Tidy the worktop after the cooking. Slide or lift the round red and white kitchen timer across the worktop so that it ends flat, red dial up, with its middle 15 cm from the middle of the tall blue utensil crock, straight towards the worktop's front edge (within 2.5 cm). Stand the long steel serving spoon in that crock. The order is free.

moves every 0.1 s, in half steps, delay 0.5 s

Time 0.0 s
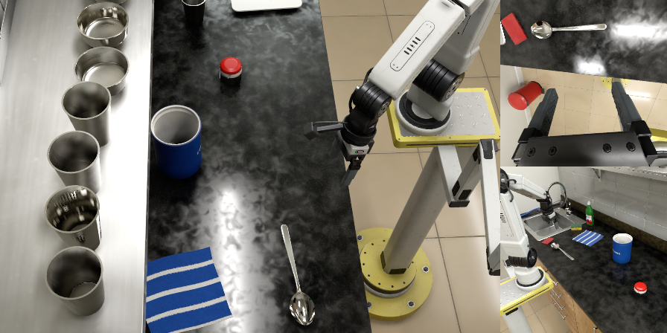C557 R561796438481596481476514596068

hold
R498506496500504497500
R496516492497510495500
R492528488495516491500
R491536485496522486500
R489540481493528484500
R488542480491532482500
R486544479491532482500
R489544478492532481495
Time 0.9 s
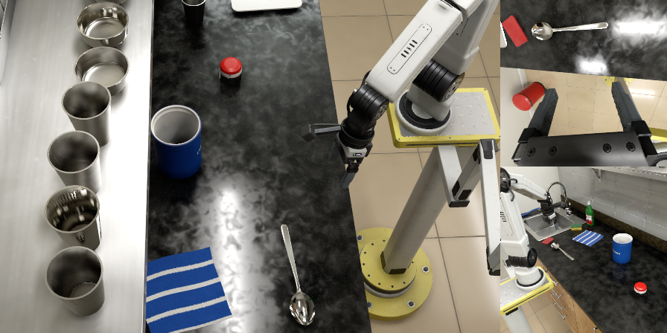C557 R560800437484597480483517597068

R488544480492532481500
R486544479489532481496
R486546479489532481500
R488546480492532481496
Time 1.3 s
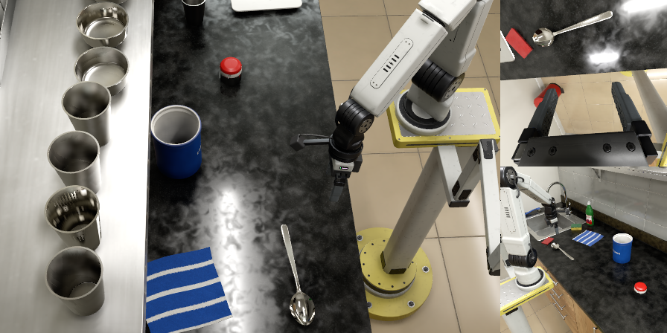C557 R558808432491597478507523597068

R488544480492532481500
R488544480491532482495
R486544479491532482500
R486544479492530481496
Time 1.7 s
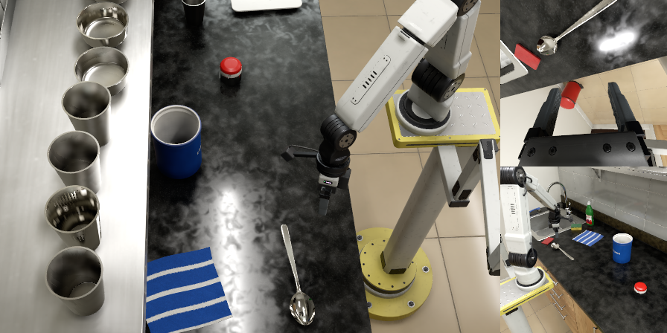C557 R555819427500596472536526589055

R487544481492530481500
R485544480491532482497
R485546480491532482500
R485544480491532482500
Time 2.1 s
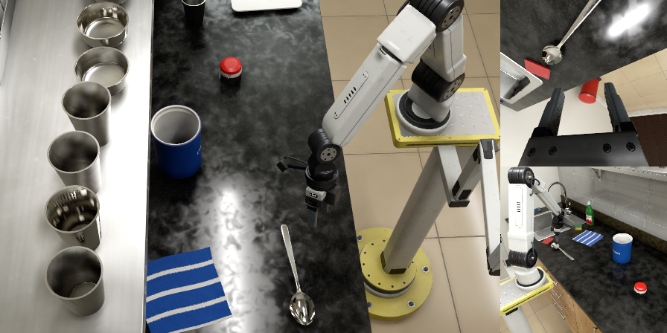C557 R552828423505594466557525578050

R487544481491532480500
R485544480491532480500
R485544480491532482500
R486544479491532482497
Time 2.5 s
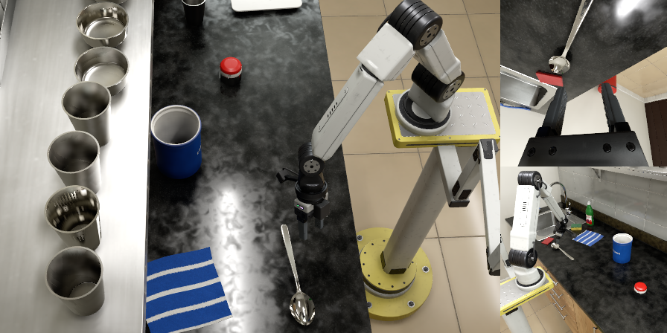C557 R549838419509590458576520561043

R487542481493530484500
R487538484494526485500
R490530487494522488500
R492522491495516491500
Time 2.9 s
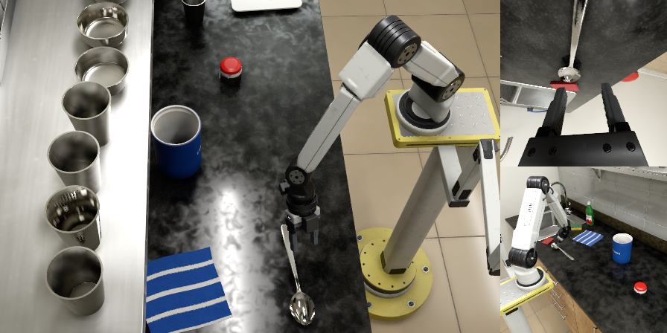C557 R546847415511586450591512540043

R495512493497510495500
hold
R500502500
hold
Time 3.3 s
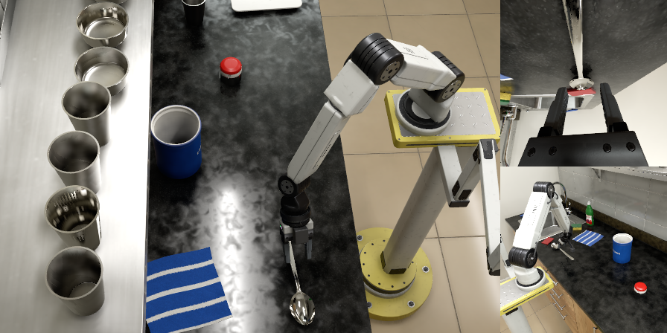C557 R543856411510582443598502519040

hold
R500510497
R501526493501500498500
R503536490
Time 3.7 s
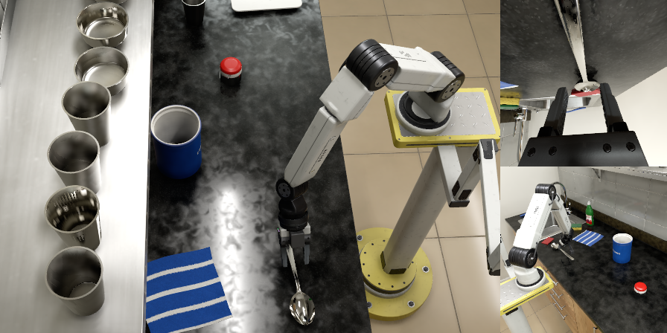C557 R543857411509581442599500516040

R503538490
R502530491
R501522496
R501512498
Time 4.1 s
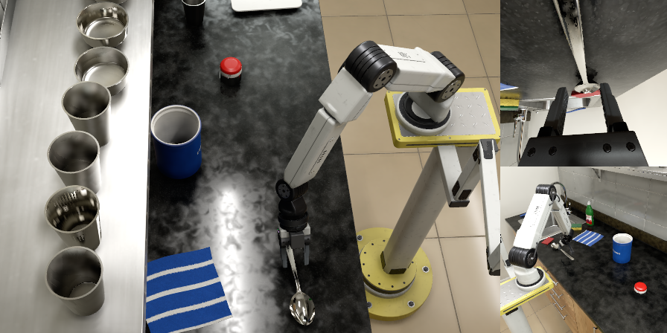C557 R543859410510581442599500516040

hold
hold
R500500500500500500460
hold
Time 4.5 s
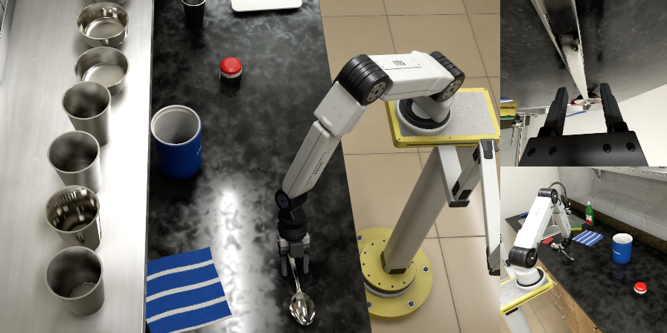C557 R543866408510581443599500516040

hold
hold
R499496502
R499484502
R496470502
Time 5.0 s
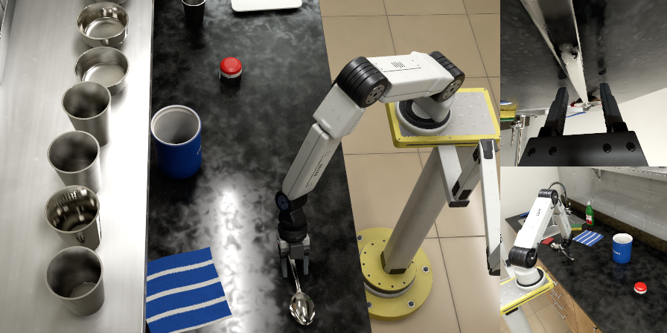C557 R543867408510581443599500516019

R492464507
R492468509
R496480505
hold
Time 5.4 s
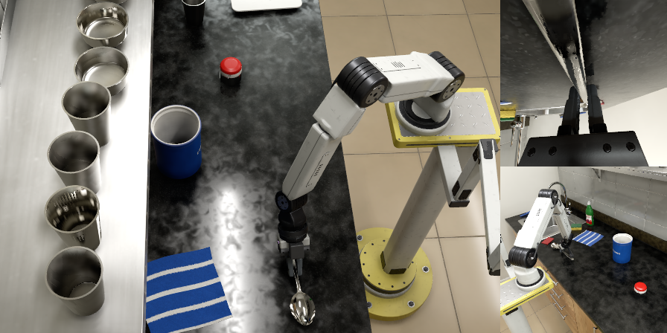C557 R543865408510581443599500516009

hold
R496498502500498500500
R484486513505496504500
R470472527512492507500
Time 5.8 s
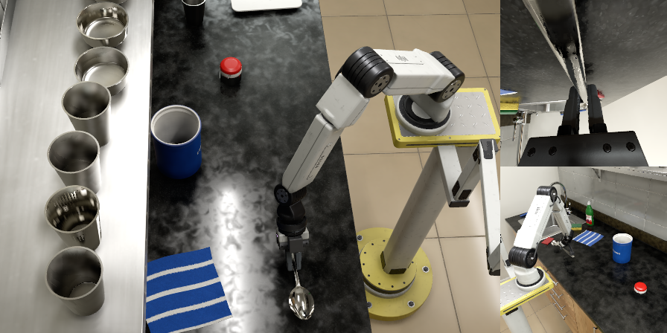C557 R542859410510581443599500516009

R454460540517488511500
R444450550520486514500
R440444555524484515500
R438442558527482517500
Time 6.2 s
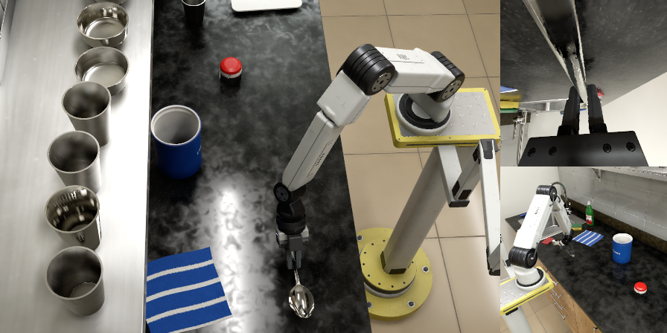C557 R541859410510582443599500517009

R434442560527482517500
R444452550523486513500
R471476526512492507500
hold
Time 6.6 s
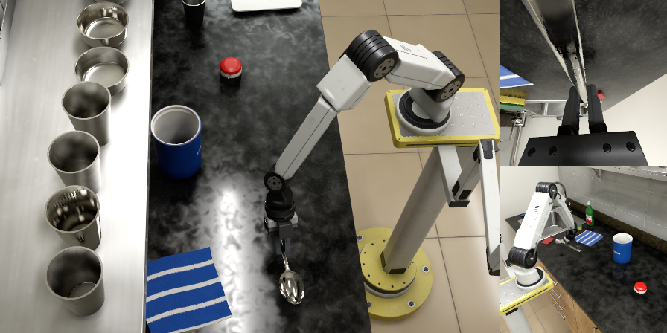C557 R530848421507590457596506528000

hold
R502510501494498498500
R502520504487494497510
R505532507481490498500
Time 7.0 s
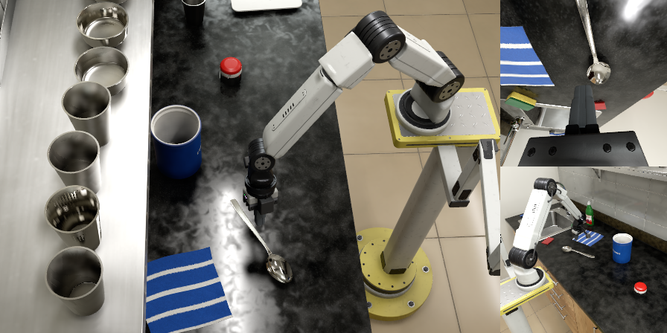C557 R519838430502596472592510538000

R506538505478488498524
R505544507474488497500
R507546508471486497510
R507542508473488499500
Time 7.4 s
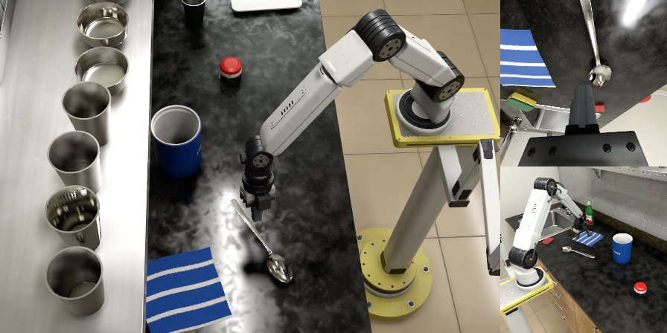C557 R519840431503595469591510539000

R505536507476490498500
R503528505481492498500
R502520504487494500500
R502510501494496501500
